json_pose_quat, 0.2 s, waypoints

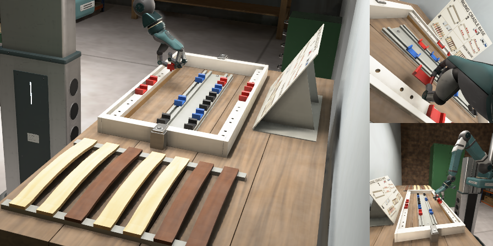R 52 -434 73, -5 3 -100, 2 -100 -3, 11, tips 17 28 106, 17 65 108, 6 44 65. Base. Camera -1655 -959 649, 88 24 -40, 29 -95 7
{"arm": {"position": [0.052, -0.434, 0.073], "rotation": [0.015, -1.000, -0.010, 0.024], "gripper": 0.011, "thumb": [0.017, 0.028, 0.106], "index": [0.017, 0.065, 0.108], "middle": [0.006, 0.044, 0.065]}, "base": [0.000, 0.000, 0.000]}

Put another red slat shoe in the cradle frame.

{"arm": {"position": [0.052, -0.398, 0.074], "rotation": [0.013, -1.000, -0.010, 0.027], "gripper": 0.000, "thumb": [0.017, 0.032, 0.104], "index": [0.019, 0.056, 0.104], "middle": [0.006, 0.044, 0.064]}}
